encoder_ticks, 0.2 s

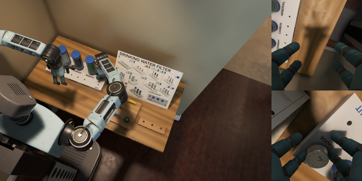R joints 87 16 -110 65 -84 69 94, 553 -95 58, 0 0 -100, -70 71 0, 47, tips 19 -32 131, 19 31 131, -19 26 132, -19 -25 132. L joints 120 27 -95 115 -62 87 -74, 340 31 311, 0 0 -100, -94 -33 0, 56, tips 19 36 130, 19 -36 131, -19 -36 131, -19 36 131. Torso joints 680. Base. Camera -35 -456 1322, 41 9 -91, 36 -93 8
3035,2233,792,2788,1092,2838,3113,47,19,-32,131,19,31,131,-19,26,132,-19,-25,132,3415,2354,967,3360,1341,3033,1202,56,19,36,130,19,-36,131,-19,-36,131,-19,36,131,680,0,0,2048

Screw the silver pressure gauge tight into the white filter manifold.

3043,2230,776,2791,1104,2825,3179,47,19,-32,131,19,32,131,-19,5,126,-19,-5,126,3414,2354,966,3360,1339,3031,1201,56,19,37,130,19,-37,131,-19,-36,131,-19,35,131,681,0,0,2048
